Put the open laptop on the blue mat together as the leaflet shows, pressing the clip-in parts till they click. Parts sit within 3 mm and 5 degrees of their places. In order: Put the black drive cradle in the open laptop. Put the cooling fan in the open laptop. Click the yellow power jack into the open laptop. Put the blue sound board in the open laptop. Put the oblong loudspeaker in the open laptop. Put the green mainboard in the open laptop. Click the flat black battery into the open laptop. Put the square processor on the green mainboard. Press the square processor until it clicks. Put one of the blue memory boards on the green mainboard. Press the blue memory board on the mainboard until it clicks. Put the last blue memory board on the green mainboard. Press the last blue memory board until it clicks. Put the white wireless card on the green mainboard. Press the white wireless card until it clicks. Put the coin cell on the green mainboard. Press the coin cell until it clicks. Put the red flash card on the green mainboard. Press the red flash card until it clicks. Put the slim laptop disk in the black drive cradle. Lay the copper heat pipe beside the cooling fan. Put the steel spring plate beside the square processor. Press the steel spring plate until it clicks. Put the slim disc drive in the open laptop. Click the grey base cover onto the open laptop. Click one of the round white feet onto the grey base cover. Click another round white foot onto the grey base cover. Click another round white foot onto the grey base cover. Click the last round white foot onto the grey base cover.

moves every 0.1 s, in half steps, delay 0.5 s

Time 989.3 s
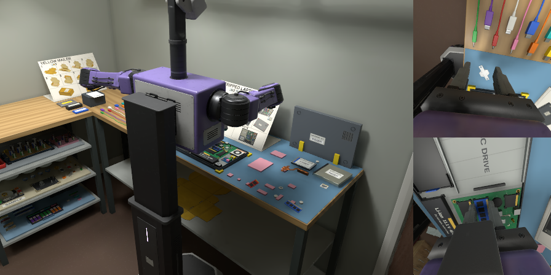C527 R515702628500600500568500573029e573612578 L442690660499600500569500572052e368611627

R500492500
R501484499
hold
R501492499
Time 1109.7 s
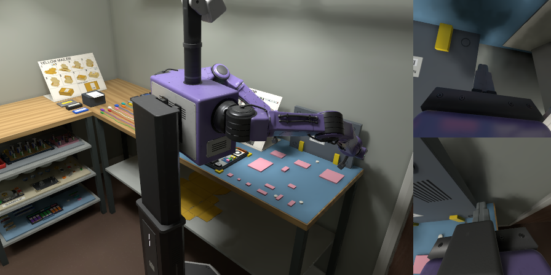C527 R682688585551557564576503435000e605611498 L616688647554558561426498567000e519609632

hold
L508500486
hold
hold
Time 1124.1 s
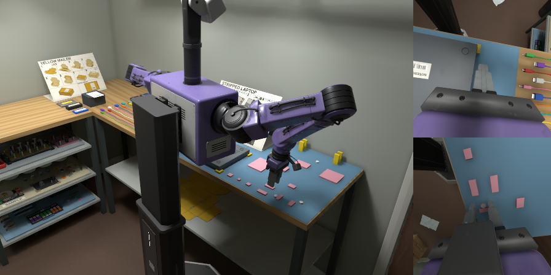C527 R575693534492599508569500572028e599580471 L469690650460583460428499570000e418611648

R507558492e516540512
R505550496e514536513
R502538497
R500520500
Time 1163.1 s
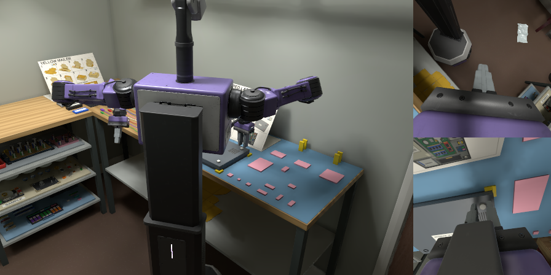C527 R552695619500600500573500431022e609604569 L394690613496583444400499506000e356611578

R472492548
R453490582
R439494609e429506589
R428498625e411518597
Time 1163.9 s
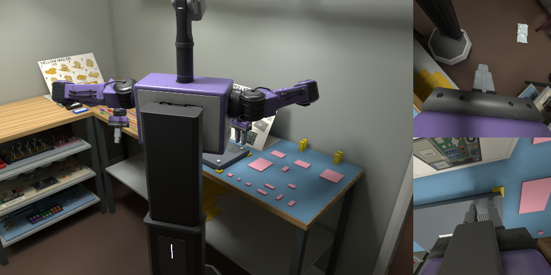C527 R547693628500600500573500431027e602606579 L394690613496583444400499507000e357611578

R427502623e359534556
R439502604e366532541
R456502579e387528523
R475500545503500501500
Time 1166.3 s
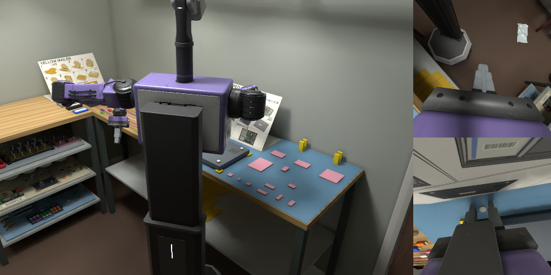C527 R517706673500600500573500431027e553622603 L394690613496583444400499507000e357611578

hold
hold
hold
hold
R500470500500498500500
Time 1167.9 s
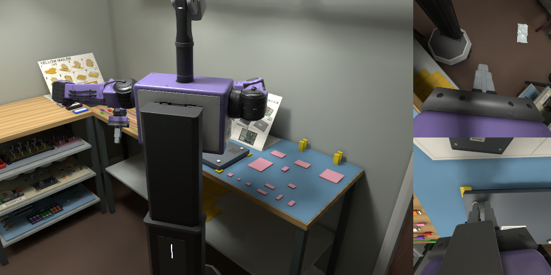C527 R502693661501600501584500446014e558614604 L394690613496583444400499507000e357611578

R461518467e476510498
Re487502498
hold
hold
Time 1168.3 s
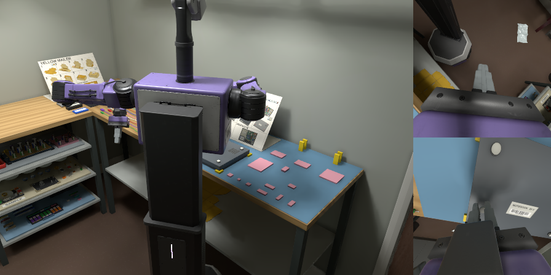C527 R480693643501600500595500470014e550613605 L394690613496583444400499507000e357611578

hold
hold
hold
hold
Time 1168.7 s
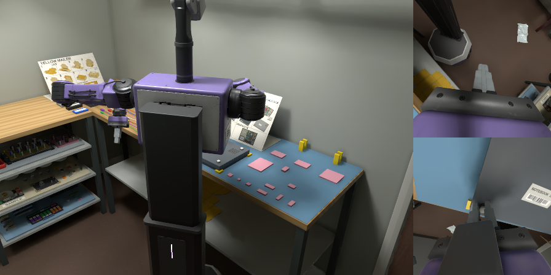C527 R470696635501600500597500476014e544615604 L394690613496583444400499507000e357611578

R502502499498498501500
R502506499
R502510499
R502510499
R502508499
R500506500
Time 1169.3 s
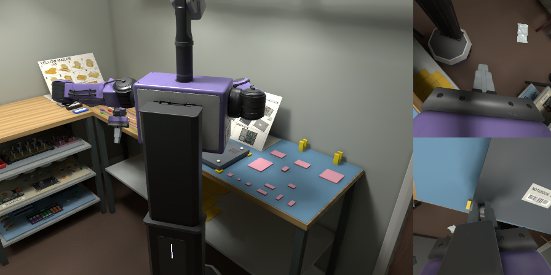C527 R471696635500600500597500476014e544615604 L394690613496583444400499507000e357611578

R500504500
hold
hold
R502506499
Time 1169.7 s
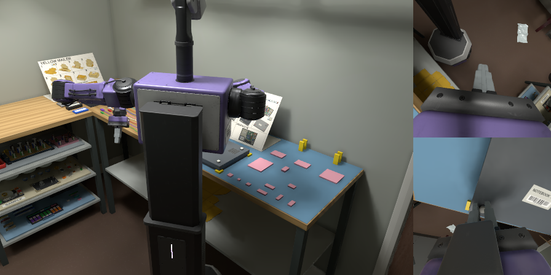C527 R471697635500600499597500477014e544616604 L394690613496583444400499507000e357611578

R502512499
R502518499
R502524499
R502526499500500500500
R502528499
hold
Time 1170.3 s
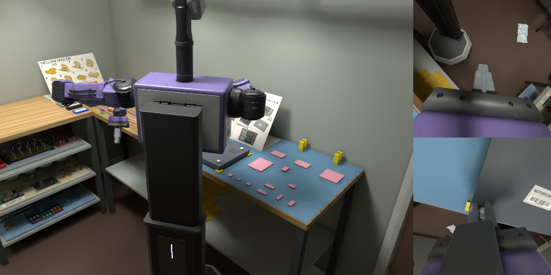C527 R471698635500600499597500477014e544616604 L394690613496583444400499507000e357610579

hold
R502516499
R502506499
R502502499e504504501
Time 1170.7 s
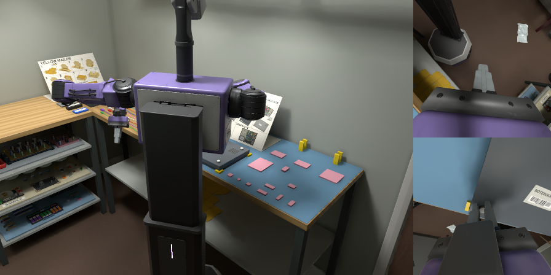C527 R471698635499600500597501477014e544616604 L394689613496583444400499507000e357610579

R502500499
R502498499
hold
hold
hold
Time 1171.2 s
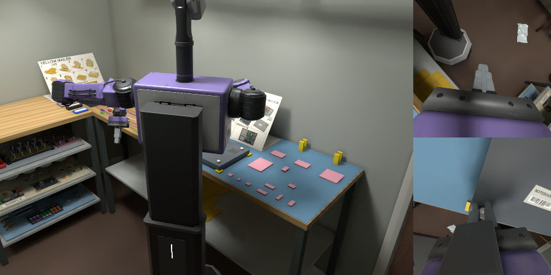C527 R471698635500600500597500477014e544616604 L394690613496583444400499507000e357611578

R500498500500500500510
R500498500500500500508
hold
hold
hold
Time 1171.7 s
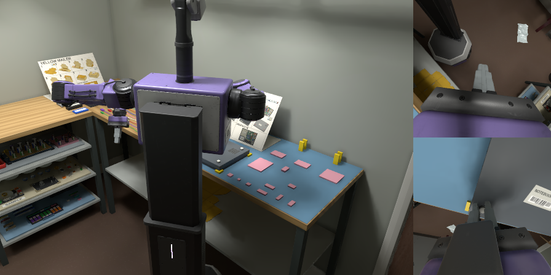C527 R471698635500600500597500477014e545617604 L394690613496583444400500506000e356611578

hold
R502498499
R502492499
R502484499
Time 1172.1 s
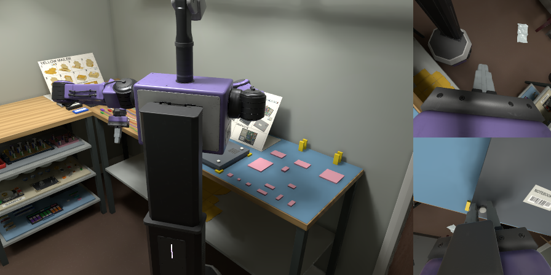C527 R471698635500600500597500477022e544616604 L394690613496583444400499507000e357611578

R500478500
R500482500
R500490500
hold
R500498500
hold
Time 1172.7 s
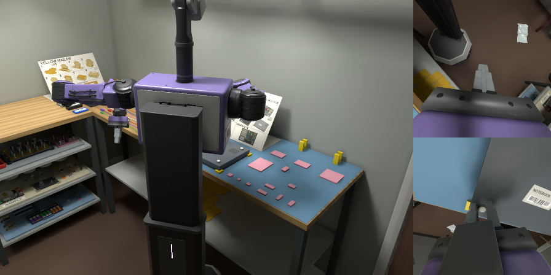C527 R471697635500600500597500477022e545616604 L394690613496583444400499507000e357611578

hold
R523494492500500500540 L500500500500500500540
R550490480500500500540e553490500 L500500500500500500540
R589488469500500500540e595480494 L502500499500500500540
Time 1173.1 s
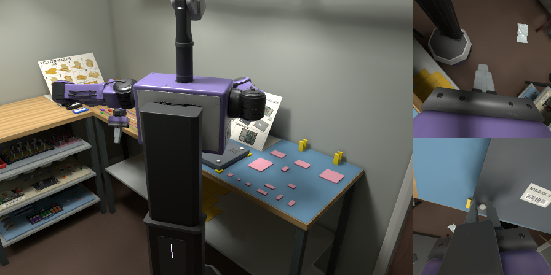C527 R471694635500600500597500477022e545614605 L394690613496583444400499507000e357611578

R616492457500498500540e618480486 L504498499500500500540e500500500
R633494451500500500531e631474475 L502498499500500500540
R640496446e635480461 L502500499500500500522
R638494447e631478450 Le499502498
R640496446e627480438
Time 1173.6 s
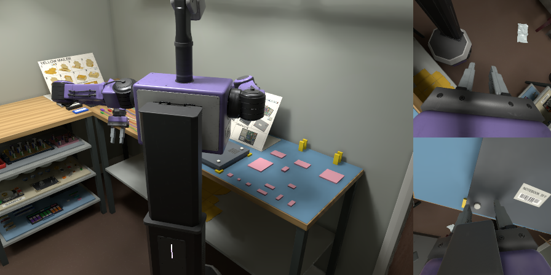C527 R476693633500600500597500477062e549613605 L394690613496583444400500507043e357611578

R640498446e622484425
R643496447e619488409 L500498500
R640496446e612490397
R642498446e605494382
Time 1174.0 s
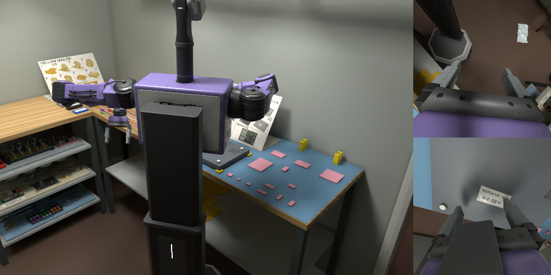C527 R499692625499600501597501477093e571609601 L394690613496582444400500507094e357611578

R641496448499500498500e593494372
R641498448e583500358
R641496448e569506346
R640496446e556510340
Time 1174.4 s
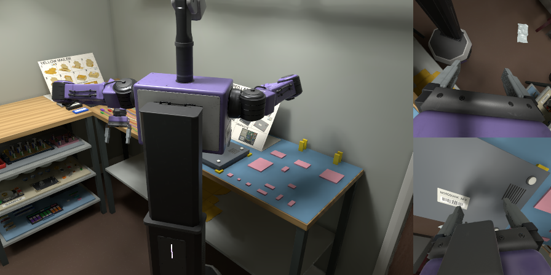C527 R527691614499600500597501477093e599605583 L394690613496582444400500507094e357611578

R638498447e536512339
R631498450
R610498457
R582498469
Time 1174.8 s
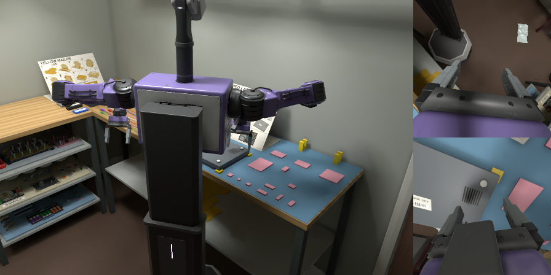C527 R551690605499600501597501477093e615605558 L394690613496582444400500507094e357611578

R549500483
hold
R506500500499500498500
R500500500
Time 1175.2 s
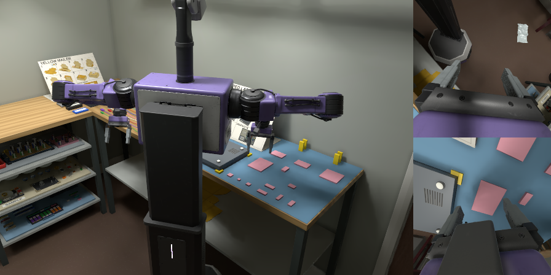C527 R574690596499600501597501477093e619608530 L394690613496582444400500507094e357611578

hold
hold
hold
hold
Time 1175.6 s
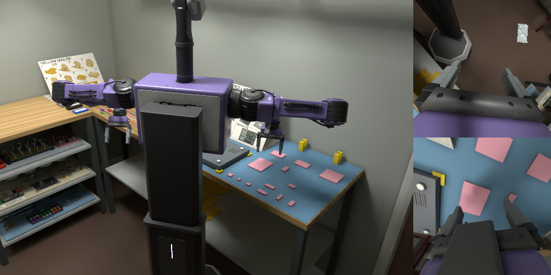C527 R580690594500600500597501477093e619609524 L394690613496583444400500507094e357611578

hold
hold
hold
hold
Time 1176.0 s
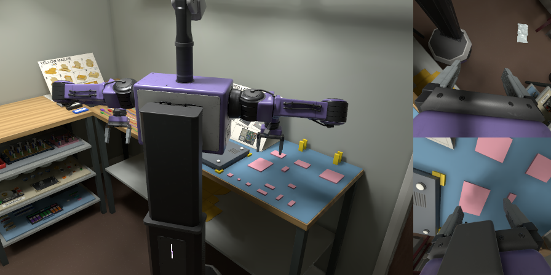C527 R580690594500600500597500477093e619609524 L394690613496583444400500507094e357611578

hold
hold
hold
hold
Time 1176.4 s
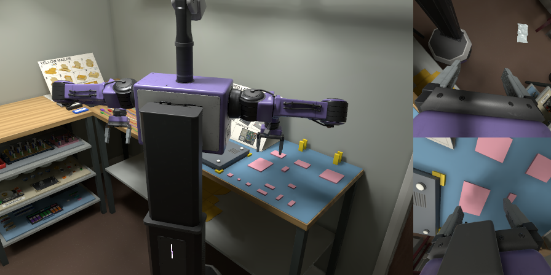C527 R580690594500600500597500477093e619608524 L394690613496582444400500507094e357611578

hold
hold
hold
hold
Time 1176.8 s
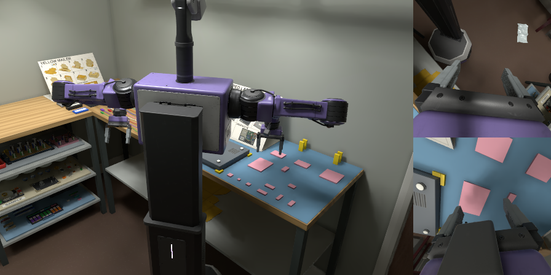C527 R580690594500600500597500477093e619608524 L394690613496582444400500507094e357611578

done
